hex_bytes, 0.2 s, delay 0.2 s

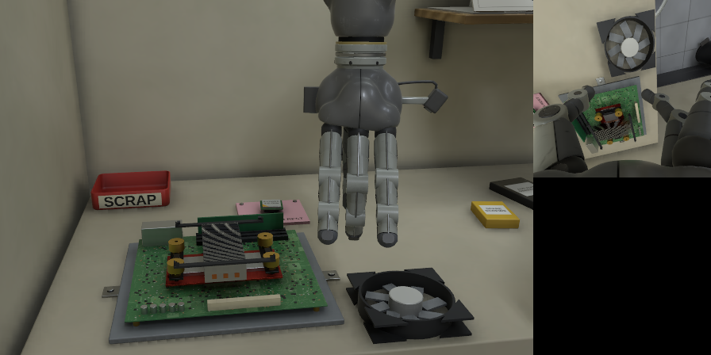R 107 272 637, -1 100 -10, -12 -10 -99, 81, tips 0 -60 176, 30 125 157, 0 45 178, -30 125 157. Base. Camera 398, 0 34 94, 100 0 0

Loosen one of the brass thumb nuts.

6E67A57CD7967D7900AD48008638018008008008007A9800800800800800800800
